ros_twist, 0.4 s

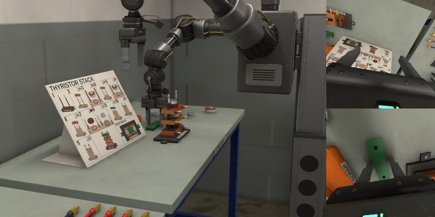R 531 -113 17, 0 0 -100, -100 3 0, 50. L 449 311 328, 0 0 -100, 0 100 0, 110. Base. Camera -77 1574 487, 31 -92 -22, -95 -32 0

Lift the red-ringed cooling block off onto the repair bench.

right_twist: {linear: {x: 0.002, y: -0.001, z: 0.181}, angular: {x: 0.00, y: 0.00, z: 0.00}}
right_gripper: {position: 0.050}
left_twist: {linear: {x: 0.000, y: 0.000, z: 0.000}, angular: {x: 0.00, y: 0.00, z: 0.00}}
left_gripper: {position: 0.110}
cmd_vel: {linear: {x: 0.000, y: 0.000}, angular: {z: 0.000}}
